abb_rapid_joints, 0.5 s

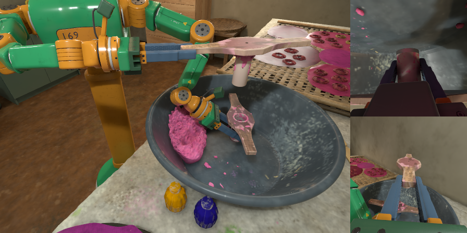R joints 83 -5 -77 60 -36 25 -65, 418 256 370, 8 100 -4, 100 -8 0, 25. L joints 70 59 -111 96 23 -88 -45, 385 441 70, 28 78 -55, -94 33 -2, 43. Torso joints 738. Camera 825 144 537, -76 15 -63, 21 98 -2
T_ROB_R: MoveAbsJ [83.5,-4.9,-76.9,59.5,-36.4,24.8,-65.3], vmax, fine, tool0;
T_ROB_R: g_MoveTo 25.1;
T_ROB_L: MoveAbsJ [69.9,58.6,-111.3,96.0,23.5,-87.8,-45.5], vmax, fine, tool0;
T_ROB_L: g_MoveTo 42.6;
Set_torso [737.9];

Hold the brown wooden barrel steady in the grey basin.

T_ROB_R: MoveAbsJ [83.2,-4.9,-76.7,59.7,-36.4,24.6,-65.5], vmax, fine, tool0;
T_ROB_R: g_MoveTo 0.2;
T_ROB_L: MoveAbsJ [74.2,73.9,-117.4,116.6,6.7,-80.0,-53.7], vmax, fine, tool0;
T_ROB_L: g_MoveTo 33.1;
